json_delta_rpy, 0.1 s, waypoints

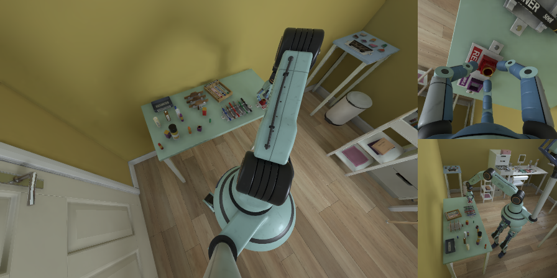R 240 -571 45, 3 -3 -100, 93 -36 3, 40, tips 0 -28 146, 24 14 146, -25 14 147. Base. Camera 18 165 744, 34 -33 -88, -70 -72 0

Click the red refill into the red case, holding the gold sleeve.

{"arm": {"position": {"x": 4.4, "y": 13.2, "z": 55.2}, "rotation": {"roll": 0.1, "pitch": 0.0, "yaw": 0.0}, "grip": 0.22, "thumb": {"thumb_x": 0.0, "thumb_y": 4.0, "thumb_z": -0.5}, "index": {"index_x": -4.0, "index_y": -2.5, "index_z": -1.0}, "middle": {"middle_x": 5.0, "middle_y": -3.0, "middle_z": -1.0}}, "base": {"forward": -0.2, "left": -0.3, "turn_left": 0.0}}
